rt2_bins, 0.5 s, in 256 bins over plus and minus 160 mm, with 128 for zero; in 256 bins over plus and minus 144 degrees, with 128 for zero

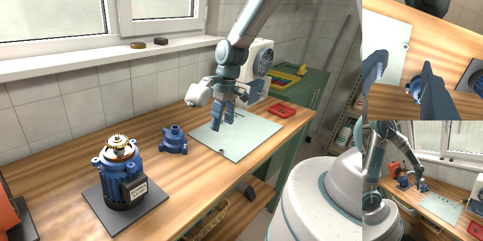R 430 141 145, -4 11 -99, -39 91 12, 66. Base. Camera -127 487 539, 81 -31 -50, -35 -94 3

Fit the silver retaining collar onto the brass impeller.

0 133 105 73 128 128 128 68 128 128 128
